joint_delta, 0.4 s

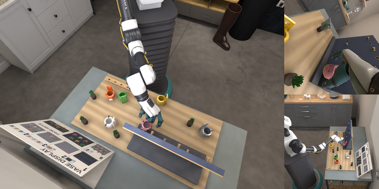R joints 40 -3 63 13 -61 -57, 672 -174 116, 31 -25 -92, 66 75 1, 87, tips 15 -4 125, 24 97 125, 6 98 125, -10 40 66, -22 39 60. Torso joints 443. Base. Camera 971 -278 914, -49 11 -86, 23 97 -1

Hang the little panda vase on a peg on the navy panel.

R446556661568399635501t501499500i500499500m500500500r500500500l500500500 B500500500
